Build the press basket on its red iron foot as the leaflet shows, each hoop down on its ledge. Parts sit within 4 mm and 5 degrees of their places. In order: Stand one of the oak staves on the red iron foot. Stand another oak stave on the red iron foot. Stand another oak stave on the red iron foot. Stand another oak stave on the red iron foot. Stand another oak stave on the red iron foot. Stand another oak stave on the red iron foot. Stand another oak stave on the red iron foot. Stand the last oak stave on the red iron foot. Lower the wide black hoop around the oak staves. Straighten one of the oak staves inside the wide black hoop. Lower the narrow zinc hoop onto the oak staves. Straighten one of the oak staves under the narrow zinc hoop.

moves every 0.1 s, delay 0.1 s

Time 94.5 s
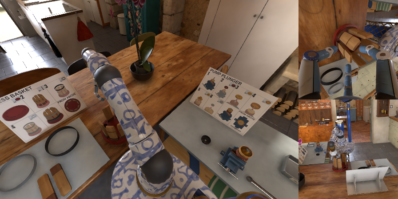C550 R434639382531589467517461410064t500460646i535520646m466520646e460569337

R469484440520483496500
R469490438522484501500
R471496438524485507500
R472503438525486512500
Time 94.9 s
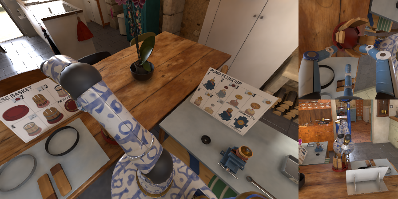C550 R419632355540591509542491410064t500460646i535520646m466520646e457545303

R474509438524486516500
R474514439522486518500
R475520441520486519500
R475524443517486520500
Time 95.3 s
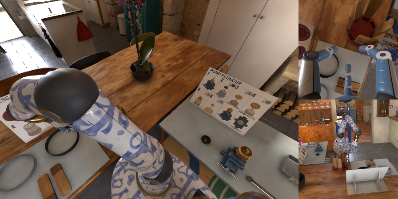C550 R407636333516588544556529422064t500460646i535520646m466520646e463538287

R475527445513487520500
R474529446509487519500
R474532449506488518500
R474535452503489517500
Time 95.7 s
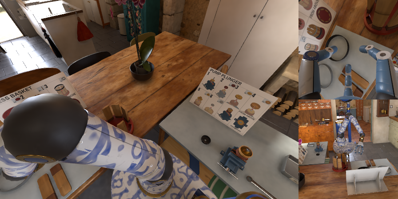C550 R395647310480576561557560444064t500460646i535520646m466520646e461539272

R473539455502490516500
R473542460500492515500
R478544469499494513500
R484544480499495510500
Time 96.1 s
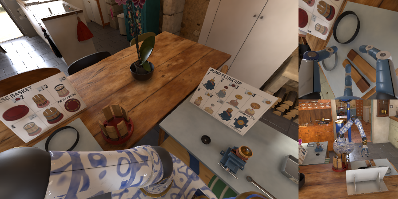C550 R381665287452566558547575454064t500460646i535520646m466520646e448555252

R490536490
R495525497
R498513501
R499504502500500501500
